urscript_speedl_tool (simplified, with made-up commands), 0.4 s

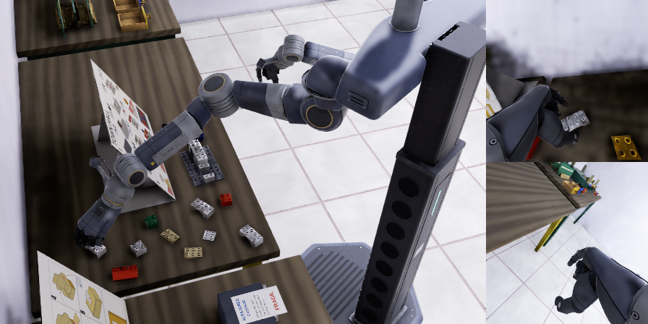R 97 1160 1607, 0 100 0, -52 0 86, 45, tips 12 6 122, 15 88 123, 6 44 74, -10 40 66, -22 39 59. L -389 1190 957, -18 98 11, 62 3 78, 34, tips 15 -13 124, 15 -80 125, 6 -43 74, -10 -41 66, -22 -39 60. Base. Camera 1243, 1 69 73, 100 -1 0

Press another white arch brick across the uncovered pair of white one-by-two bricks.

right: speedl(in_tool([0.000, 0.000, 0.000, 0.00, 0.00, 0.00]), a=5)
right: rq_move(133)
right: set_thumb([0.000, 0.000, 0.000])
right: set_index([0.000, 0.000, 0.000])
right: set_middle([0.000, 0.000, 0.000])
right: set_ring([0.000, 0.000, 0.000])
right: set_little([0.000, 0.000, 0.000])
left: speedl(in_tool([-0.005, 0.001, 0.027, 0.00, 0.00, 0.00]), a=5)
left: rq_move(183)
left: set_thumb([0.000, -0.013, 0.000])
left: set_index([0.000, 0.012, 0.000])
left: set_middle([0.000, 0.000, 0.000])
left: set_ring([0.000, 0.000, 0.000])
left: set_little([0.000, 0.000, 0.000])
set_base([0.000, 0.000, 0.000])
